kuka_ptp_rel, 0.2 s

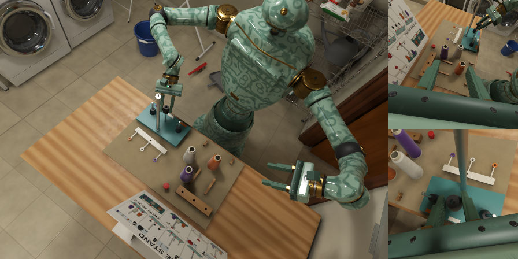R joints 89 50 -82 118 -136 68 14, 541 -119 142, 50 41 -76, 64 -77 0, 30. L joints 88 67 -47 80 -89 107 -83, 532 355 339, 28 -77 -57, -94 -34 0, 50. Torso joints 286. Base. Camera 919 269 994, -42 -24 -88, -71 69 15

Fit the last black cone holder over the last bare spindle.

R: PTP_REL {A1 -0.49, A2 -0.07, A3 -0.12, A4 -0.23, A5 -0.34, A6 -0.42, A7 0.08}
R: GRIP(22.0)
